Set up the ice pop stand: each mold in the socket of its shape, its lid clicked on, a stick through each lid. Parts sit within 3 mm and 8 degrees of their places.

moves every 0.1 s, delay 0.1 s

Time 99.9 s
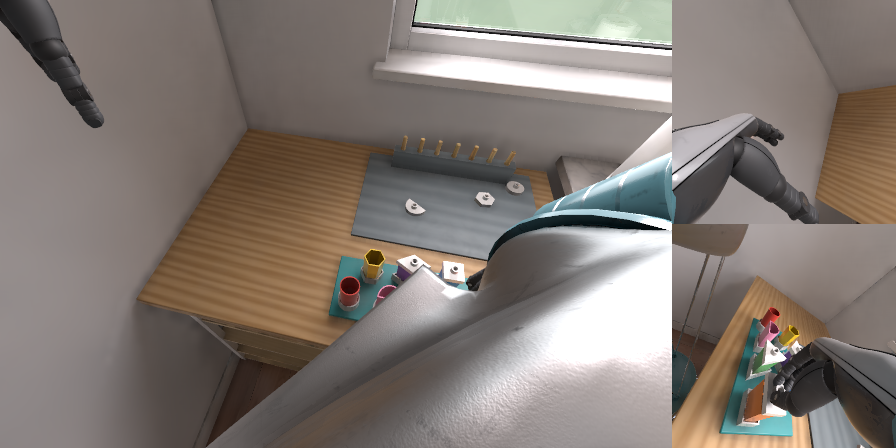C554 R569632299496600498420498560007t514536624i521557625m504559624e590568220 L434539323500600500564500423096t515512623i521394624m504394625e406518252 E460554

R500510500e502500501
R500508500e502501503
R500508500t502511496i499493497m500495498
Rt503514496i499491497m500496499
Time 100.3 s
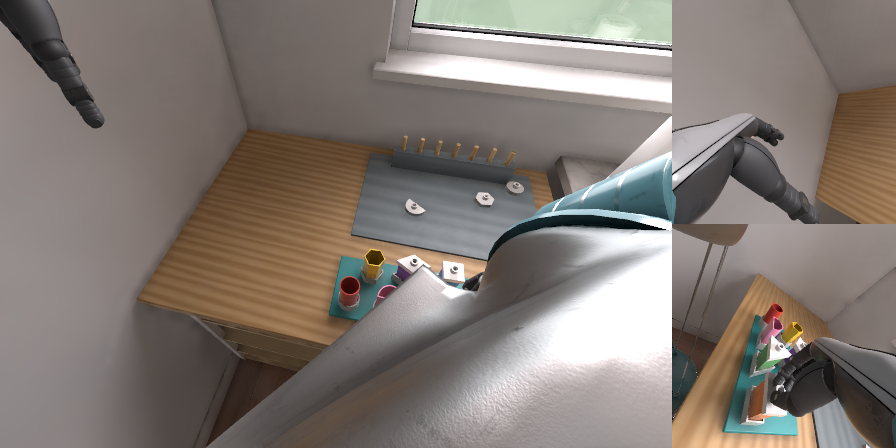C554 R570636300496600498420498560007t514536623i521557625m504559624e592568221 L434539323500600500564500423096t515512623i521394624m504394625e406518252 E460554

Rt503516494i499490496m500495498
Rt503516495
R500507500t502512496i499493497m500496499
R500503500t501504499i500498499m500499500
R500500500t500499500i500501500m500501500
R500500500501500501500t500498500i500501500m500501500e496502498
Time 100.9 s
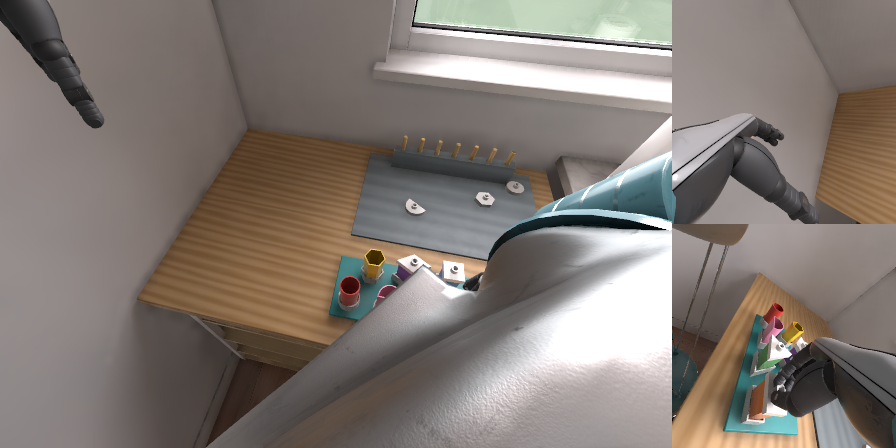C554 R570636299497600498420499560007t514536623i521557625m503559624e592568221 L434539323500600500564500423096t515512623i521394624m504394625e406518252 E460554

R500500500t500498500i500502500m500502500e496503498
Rt500497500i500502500m500503500e498502499
Rt500497500i500503500
Rt500497500i500502500
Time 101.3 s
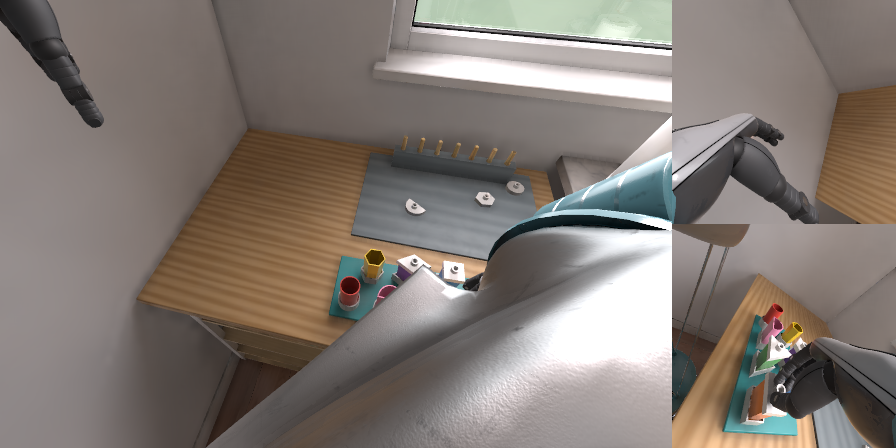C554 R570635299496600499420498560011t514534623i521560625m503561625e591568220 L434539323500600500564500423096t515512623i521394624m504394625e406518252 E460554

R501498502t500496500i500502500m500502500
R504490509500503500500t500496500
R508483519500507500500i500503500e502508507
R513486531499511500500t501499500m500501500e501520516
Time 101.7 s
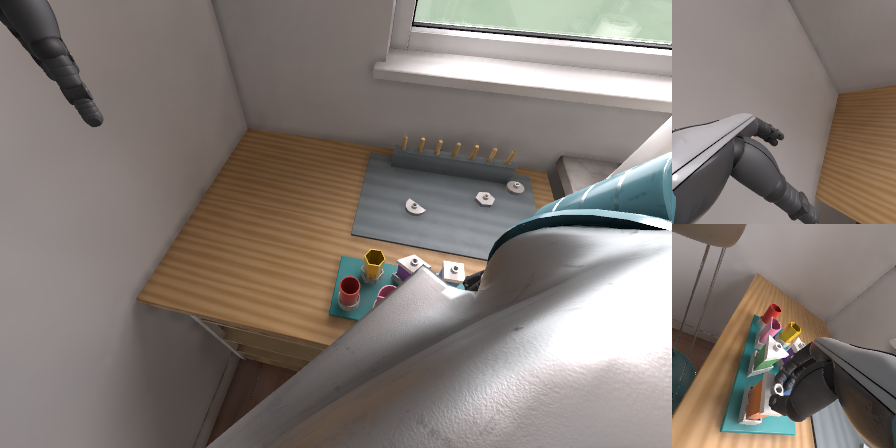C554 R570634301496600499421498561018t514530623i521562625m503564625e592568221 L434539323500600500564500423096t515512623i521394624m504394625e406518252 E460554

R518494542499514499500t501499501i500503500m501501500e507524526
R520501547500516499500
R521505548500516499500t501499501m500501501
R520507547500516499500m500501501
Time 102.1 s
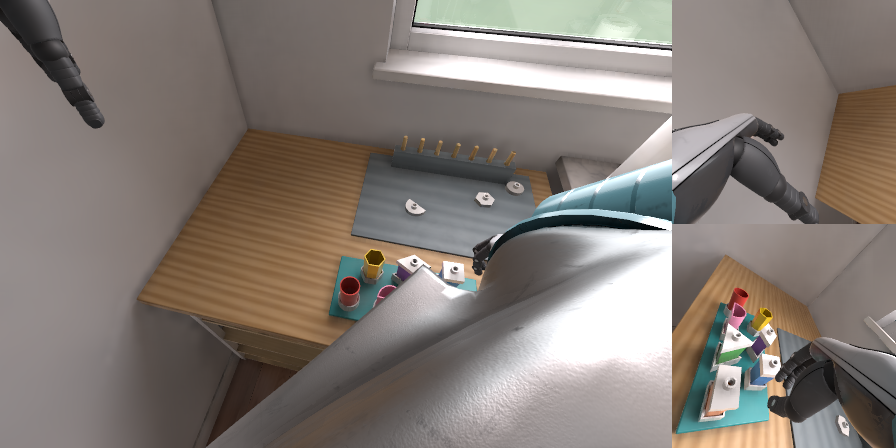C554 R577631317496600498434499575021t514528624i521565625m504565625e595577231 L434540323500600500564500423096t515512623i521394624m504394625e405518252 E460554

R520508547501516499500
R520509547501516499500
R520510547500515499500
R520510547500515498500
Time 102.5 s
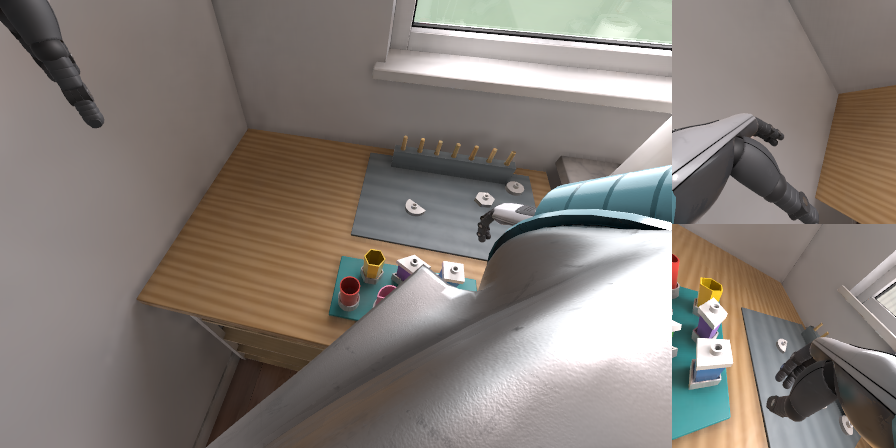C554 R586634337496600499454499589023t515528624i521565625m504566626e598584246 L434539323500600500564500423096t515512623i521394624m504394625e406518252 E460554

R520510547500516498500
R520510546501516499500
R520510546501516499500
R520511546500515498500
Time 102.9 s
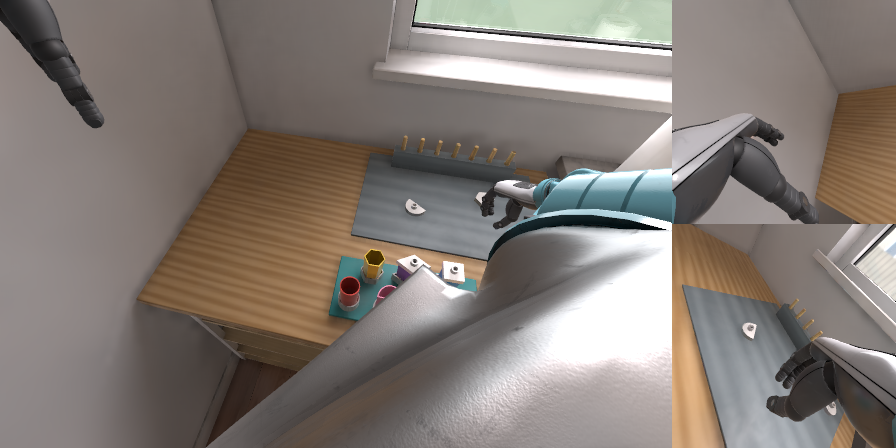C554 R595638357497600499475500597023t515528624i521565625m504566626e599589264 L434539323500600500564500423096t515512623i521394624m504394625e405518252 E460554

R520512547500515498500
R519512546501515498500
R519512543501515498500t500499500i500501501m500501500
R515514535501512498500
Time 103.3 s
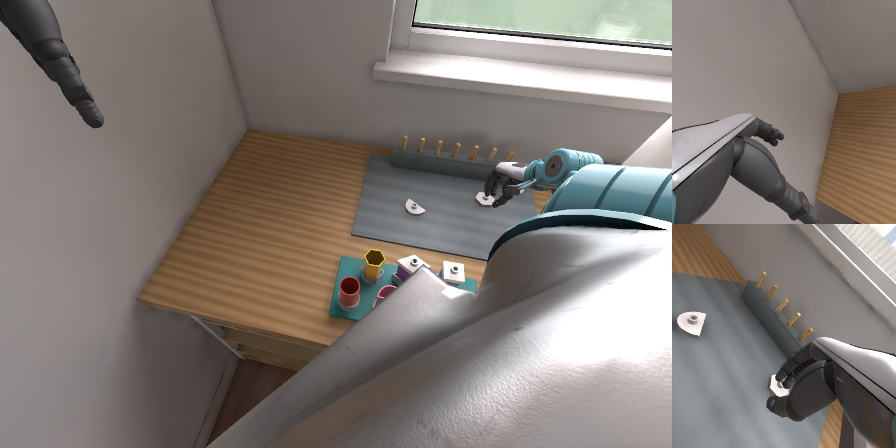C554 R603642375498600499495501600023t515528624i521566625m504566626e596591282 L434539323500600500564500423096t515512623i521394624m504394625e405518252 E460554

R510516525500508498500i500501500
R505511512500504499500
R502504503
hold
